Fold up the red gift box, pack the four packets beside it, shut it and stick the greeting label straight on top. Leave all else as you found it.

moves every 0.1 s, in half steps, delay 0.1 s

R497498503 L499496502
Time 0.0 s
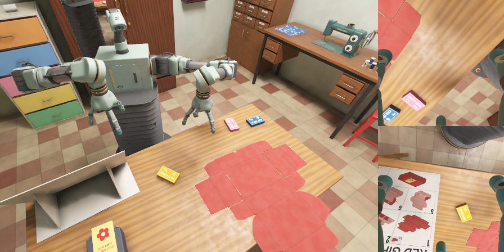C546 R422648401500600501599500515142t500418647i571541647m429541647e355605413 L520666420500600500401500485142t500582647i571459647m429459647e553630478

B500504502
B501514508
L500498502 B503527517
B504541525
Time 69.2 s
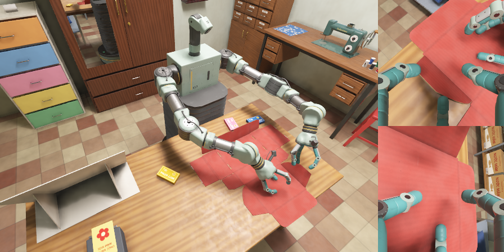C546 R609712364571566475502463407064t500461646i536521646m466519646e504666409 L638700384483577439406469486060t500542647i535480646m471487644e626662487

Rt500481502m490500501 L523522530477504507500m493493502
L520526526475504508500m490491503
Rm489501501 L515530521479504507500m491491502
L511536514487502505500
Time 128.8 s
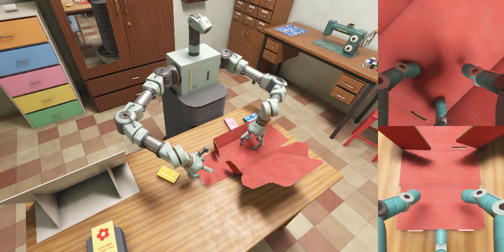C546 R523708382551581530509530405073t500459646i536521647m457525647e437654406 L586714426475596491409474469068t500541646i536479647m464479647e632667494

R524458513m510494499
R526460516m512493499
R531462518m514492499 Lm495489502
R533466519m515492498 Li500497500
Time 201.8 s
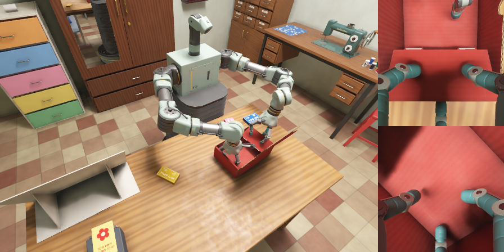C546 R562714406517597520436526428067t500459647i535520646m464521646e484646402 L598700426476596483411485543066t500542647i535479646m464479646e638657501

L488520493523500468500
L492518494517500476500
L495510497511500485500i500500501
Ri499506501 Lm500500501
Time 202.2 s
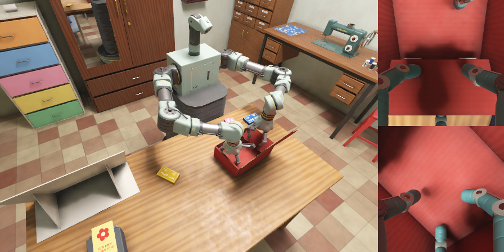C546 R562714406517597520436526428066t500459647i535520646m464521646e484646402 L596703425493600495409496542066t500542647i534479646m464479646e631650492

hold
Li501500500
hold
L500502500t500496500i496503500m504502500
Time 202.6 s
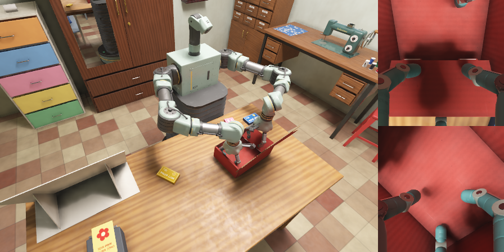C546 R562714406517597520436526428067t500459647i535520646m464521646e484646402 L596703425495600496409497542067t500542647i535479647m463479647e630649490

L502506500503500497500t500495500i495503500m505503500
L502510501504500493500t500495500m501500500
L503512503508500490500t500495500i494503499
Ri499506501 L503514503507498488500t500495500i494503499
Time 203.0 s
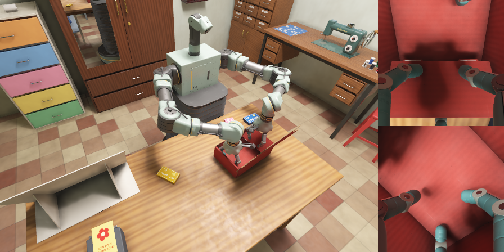C546 R562714406517597520436526428067t500459647i535520646m464521646e484646402 L596704425497600497409498542061t500537647i533482647m465480647e629648489

Ri499507501 L505516503507498488500t500497499m506503498
L507518503508498490500t500487496i482509494m519511494e487506487
Ri500507501 L507522504506500492500t500478491i471516486m530518487e489514486
L505524505505500495500t500479491i471515485m529517487
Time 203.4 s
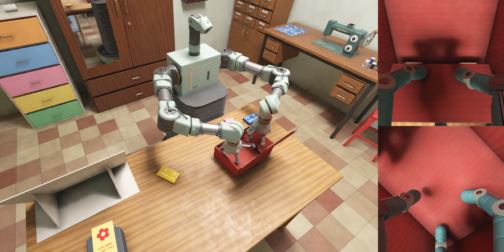C546 R562714406517597520436526428067t500459647i535520646m464521646e484646402 L597707425503600502409502541041t500527644i524487645m472484645e627648487

L503526503t500509504i509493504m498499503
L498528500t500518508i519485510m494497505
Rm506497501 L498526500t500521508i524481511m493496505
Lt500513503i516485505
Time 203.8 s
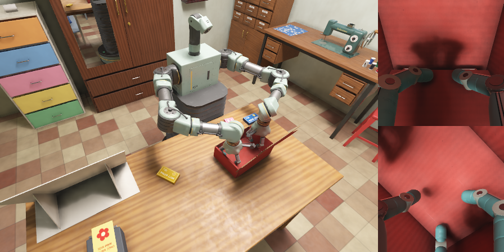C546 R562714406517597519436526428066t500459647i535521646m465520646e484646402 L598711426505600503409503541044t500530647i525488646m473484647e627650486

Rm505499501 Lm500500499
Li502496500
R500498502500500500500i501507502m504500502 Lt500499500i498500500
Rm503501502 Li496502499
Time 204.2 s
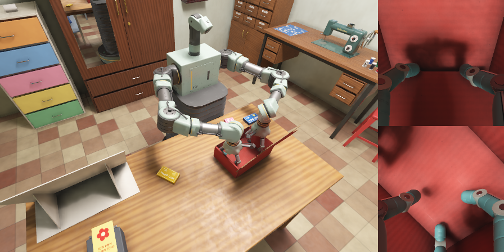C546 R562714406518597519436526428064t500459647i535521646m466518646e483646402 L598712426505600503409503541060t500539648i536477649m472484647e627651486

Lt500496499i494503499
Ri502505501m501502500 Lt500496499i494504498
Ri503504501 Lt500495498i493504498
R497506503i504503500m500502499 Lt500495499i492504498
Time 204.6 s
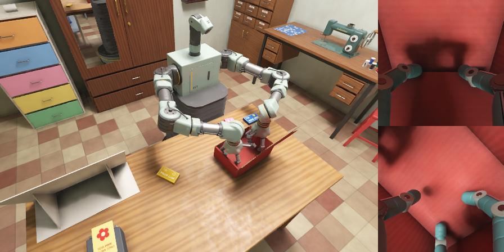C546 R563714406517597519436526428064t500459647i534523647m467519648e483645402 L598712426505600503409503541055t500536648i534480648m472484646e627651487

R497520503501502498500m499502499 L499498502t500495499i492504498
R495530505503502497500 L497498503t500496499
R495530505i504502501m498503500 Lt500496499i493503499
Ri504503501m497503501
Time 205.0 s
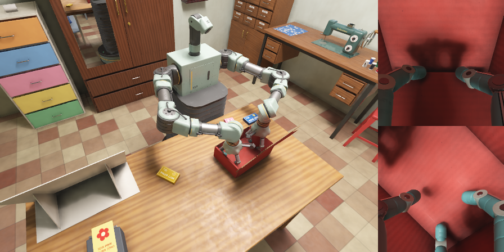C546 R563714406519596519435527428064t500459647i535522646m468519645e482646402 L598712426505600503409503541048t500531646i528484646m472484646e627651487

Ri504503502m496504502 L500502500500500502500
Rm495505502 L502502500t500501500i496500499
hold
Ri504504503m494506503 L502500501500500500500t500500501i496500500
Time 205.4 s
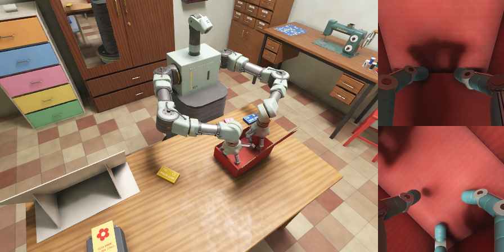C546 R562714406519596519435527429064t500459647i535521645m468518645e482647401 L597712426504600503409503541045t500530646i526486646m472484646e627651486

Ri505504503m493507503 Lt500491500i491504500
Rm493508503 L505500503t500489500i490505500
Rm492508503 L505500505t500488500i489506500
Ri506504503m492509504 L508500506t500495500i495502499m503501500
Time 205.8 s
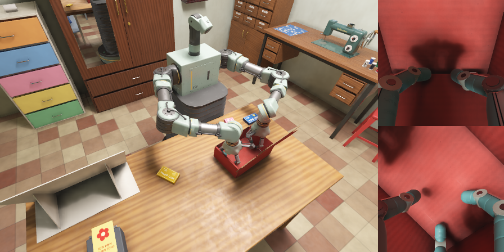C546 R562714406519596518435527429063t500459647i535521646m467518645e482647401 L597712426504600503409503541038t500524647i522489647m472484646e627651487

Rm491509504 L510500506t500488495i483508492m518510494
Ri506504503m490510504 L512502506t500477488i472514482m530517485
L512502507t500473484i468516476m534520479
Ri507504503m489511503 L510502506t500479488i475510482m530518481
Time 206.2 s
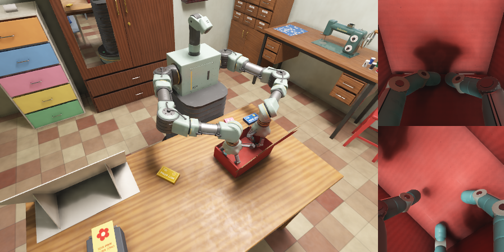C546 R562714406519596518435527429064t500459647i535521646m467518646e482646402 L599712427504600503409503541012t500511643i508500640m480488645e628651487

Rm488511503 L505500505i480507487m528516482
Ri508503503 L505498503m526515483
Rm487511503 L505498503
Ri509502503m487512503 L507500504t500483490i480508486
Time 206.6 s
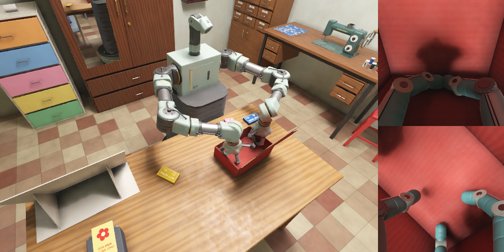C546 R563714406519596518435526429064t500459647i534522647m467519646e482646402 L600713428504600503409503541006t500510642i506501640m485492643e629651489

Rm486512503 L507500504m524514484
Ri510502502 L507502504
Rm485513502 Li479508485
Rm484513502 Li480507486
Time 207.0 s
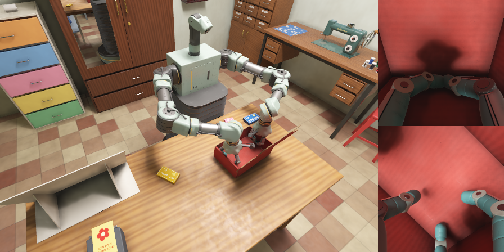C546 R563714406519596518435526429064t500459647i534521647m467519646e482646402 L601713428504600503409503541004t500510643i506501640m487493643e629651489

Ri511502502m483514502 L505502503m522512485
Lt500483490i481507487m521512486
Rm482515502
Ri512502502
Ri512501501m481515502 L505502503t500484491i481506488m520511487
Rm480516502 Li482506489
Ri513501501 L504502501498502500500t500489494i488504493m513507492
Rm479516501 L505500497492510502500t500497498i497501498m503502498
Ri509503501m478517501 L506496492486516503500t500501500i501500500m499500500
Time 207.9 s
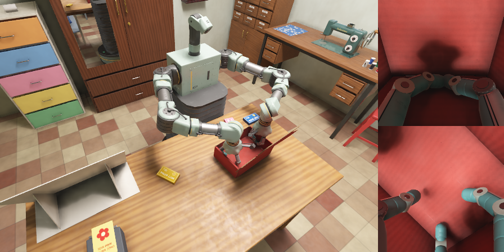C546 R563714406519596519435527429065t500459647i538520647m467519646e483646402 L601712428504600502409503542004t500510644i506501641m487493643e629651489

L506492492483514498500t500502500i502499500m499499500
Ri508503501m477517501 L507490496480506492500t500502499i503498500m498497500
L506486499479500488500t500505499i506495501m496496500
Ri507503502m477517501 L506484501478498487500t500516501i519485504m486491502
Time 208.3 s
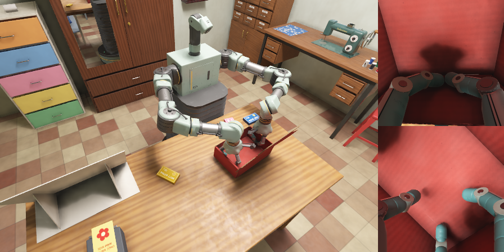C546 R563714406519596519435527429067t500459647i538520646m466520646e483646402 L601712427506600492412508547012t500516645i509500641m484492643e632652492

Rm476517501 L505482503478498487500t500527501i531477504m479487503
Ri506503502 L503482503478498485500t500529500i524482503m483490502
Rm476517501 L503484503478498485500t500523499i512491502m491495501
Ri506503502 L503484503478498485500t500514499
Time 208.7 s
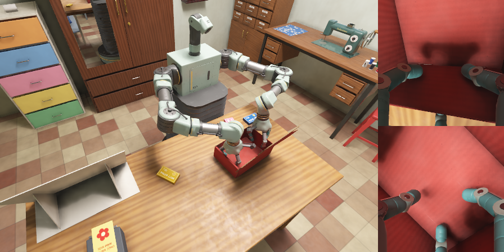C546 R563714406519596519435527429067t500459647i538521647m466521646e483646402 L603709427514597480413521544067t500545646i535480646m466480646e634651495

Ri505502502m475517501 L503484503480498486500t500506500
L501482504480498486500t500500501
L503482503480500486500t500496501
L503480503478500487500t500493501
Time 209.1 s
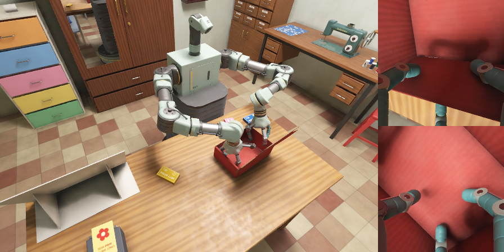C546 R563714406519596519435527429067t500459647i537521647m465520646e483646402 L603706427522593469414534539075t500554646i536479647m465480646e636650498

R491530506i505503501m475517501 L503482503478500487500t500491500
L501480504478500485500t500491500
Ri504503501 L501480504480500484500t500491500e501478504
Rm475516501 L501480506480500484500t500492500e501464506
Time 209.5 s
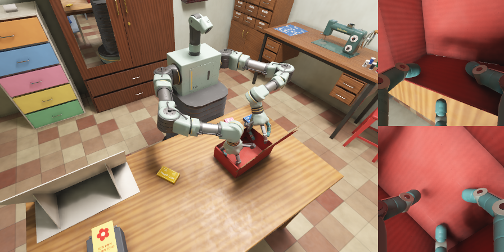C546 R563714406519596519435527429067t500459647i537521647m465520646e483646402 L604703427529586458418545534070t500547646i536479647m465480646e637648500

L501480506480498486500t500492500e499454504
L501482506481498488500e497458503
Ri503503501 L501486504488500491500t500493500
Lt500494499
